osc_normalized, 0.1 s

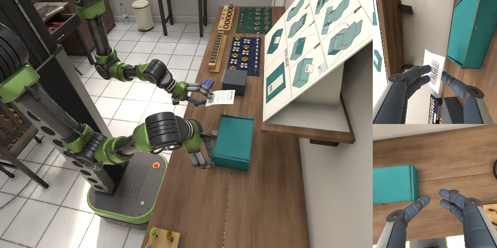R 583 -182 974, 42 -2 -91, -4 -100 1, 17, tips 0 -18 145, 12 17 147, -12 17 146. L 527 109 960, 99 -5 -15, -15 1 -99, 16, tips 0 17 145, 12 -15 146, -12 -16 147. Base. Camera 654 -549 1581, -22 62 -76, 97 23 -9

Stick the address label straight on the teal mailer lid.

[0.087, 0.044, -0.056, -0.033, 0.005, 0.064, 0.73, 0.000, 0.000, 0.000, 0.000, 0.000, 0.000, 0.000, 0.000, 0.000, 0.077, -0.124, -0.015, -0.017, 0.075, 0.001, 0.75, 0.000, 0.000, 0.000, 0.000, 0.000, 0.000, 0.000, 0.000, 0.000, 0.000, 0.000, 0.000]
